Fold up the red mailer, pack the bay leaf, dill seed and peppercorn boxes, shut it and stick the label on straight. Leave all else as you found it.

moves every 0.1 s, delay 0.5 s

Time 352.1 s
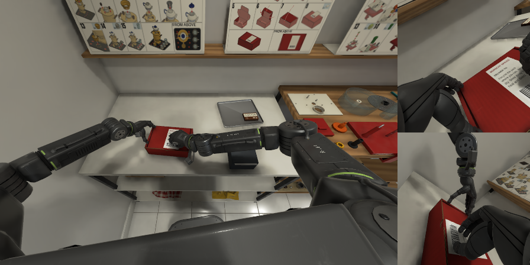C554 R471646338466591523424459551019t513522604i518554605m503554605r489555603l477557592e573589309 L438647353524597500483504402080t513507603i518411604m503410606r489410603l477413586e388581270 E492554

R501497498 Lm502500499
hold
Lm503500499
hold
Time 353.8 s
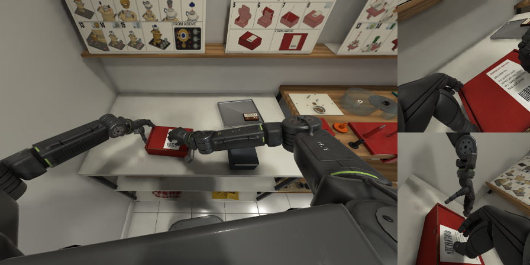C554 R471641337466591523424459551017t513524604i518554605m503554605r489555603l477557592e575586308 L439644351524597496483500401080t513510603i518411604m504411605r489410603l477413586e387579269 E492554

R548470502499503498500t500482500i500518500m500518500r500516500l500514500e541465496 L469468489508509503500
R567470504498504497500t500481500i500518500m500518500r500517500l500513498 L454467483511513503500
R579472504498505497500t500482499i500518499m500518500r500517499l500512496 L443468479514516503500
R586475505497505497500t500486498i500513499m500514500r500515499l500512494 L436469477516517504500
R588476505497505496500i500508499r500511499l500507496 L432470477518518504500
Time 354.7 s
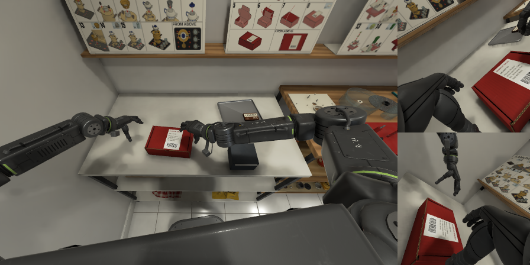C554 R496629339471593523426463556080t513493604i518587605m503586605r489584602l477583588e596571303 L421631346520598507466513407080t513510603i518411604m504411605r489410603l477413586e377570255 E492554

R536490502 L475489492507507502500
L487494496
hold
R503500500500500500500
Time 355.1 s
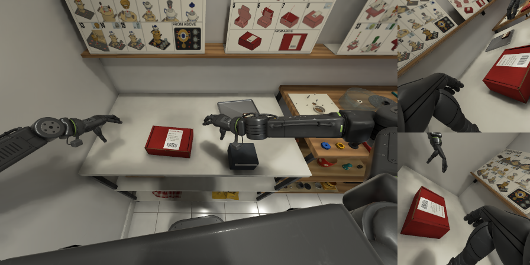C554 R522622341475595521427467560080t512489603i518588605m503589605r489590602l477585587e612558290 L401623340518596520450527418080t513510603i518411604m504411605r489410603l477413586e373566242 E492554

hold
hold
R501499499
hold
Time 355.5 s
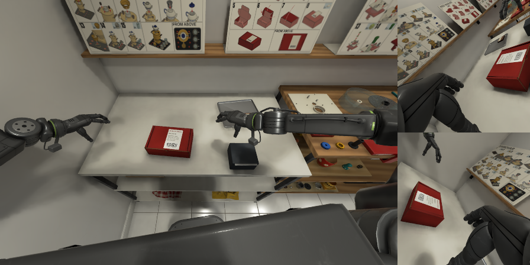C554 R530620342477595520428469563080t512489603i518588605m503589605r489590602l477585587e616554285 L395620338518595525444531423080t513510603i518411604m504411605r489410603l477413586e372566240 E492554

hold
hold
Rl500502499
hold
hold
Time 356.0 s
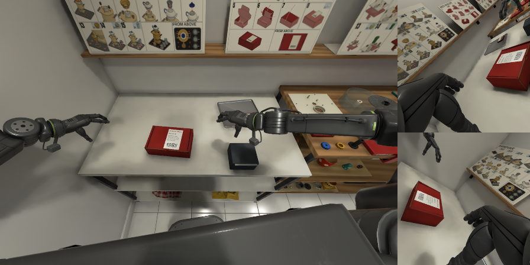C554 R531620342477595520428469562080t512489603i518588605m503589605r489590602l477586587e616554285 L394620338518595525444531423080t513510603i518411604m504411605r489410603l477413586e372566239 E492554

hold
hold
hold
hold
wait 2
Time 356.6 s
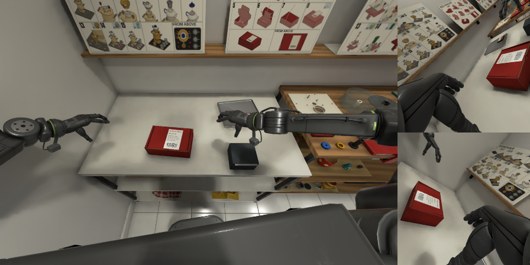C554 R531620342476595520428469562080t512489603i518588605m503589605r489590602l477588586e616554285 L394620338518595525444531423080t513510603i518411604m504411605r489410603l477413586e372566240 E492554

hold
hold
hold
hold
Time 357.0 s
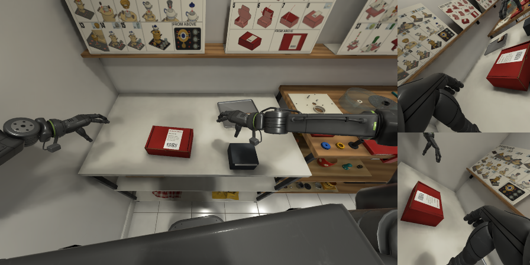C554 R531620342476595520428469562080t512489603i518588605m503589605r489590602l477588586e616554285 L394620338518595525444531423080t513510603i518411604m504411605r489410603l477413586e372566240 E492554

hold
hold
hold
hold
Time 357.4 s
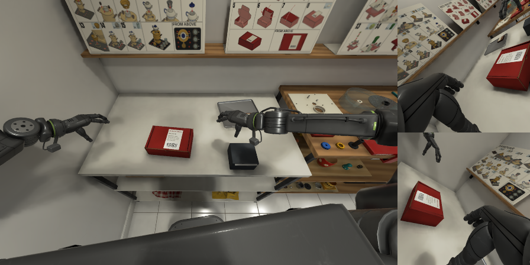C554 R531620342476595520428469562080t512489603i518588605m503589605r489590602l477588586e616554285 L394620338518595525444531423080t513510603i518411604m504411605r489410603l477413586e372566240 E492554

done
